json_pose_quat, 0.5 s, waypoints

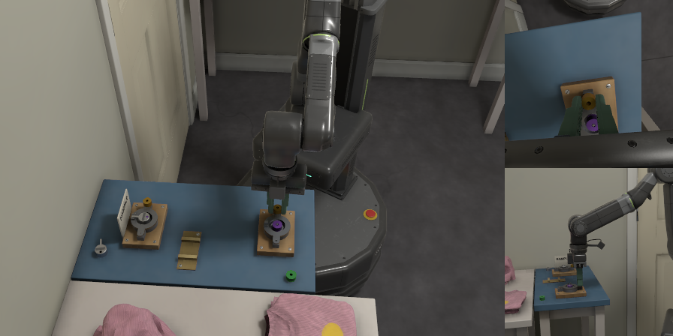R 482 137 829, 0 0 -100, -42 91 0, 17. Base. Camera 1189 514 1792, -58 -37 -72, -53 85 0
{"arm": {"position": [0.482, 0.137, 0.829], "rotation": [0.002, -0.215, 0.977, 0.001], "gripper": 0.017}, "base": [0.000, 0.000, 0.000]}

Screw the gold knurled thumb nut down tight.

{"arm": {"position": [0.480, 0.137, 0.829], "rotation": [-0.002, -0.013, 1.000, -0.001], "gripper": 0.000}}
